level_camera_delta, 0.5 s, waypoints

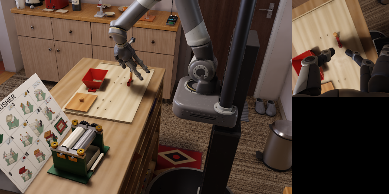R -75 738 1481, 15 92 36, 79 10 -60, 32, tips 0 -29 176, 30 124 158, 0 26 178, -30 125 157. Base. Camera 877, 2 53 85, 100 -4 0

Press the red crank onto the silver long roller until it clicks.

R506539518506457477501t500500500i500501499m500500500r500501499 B500500500
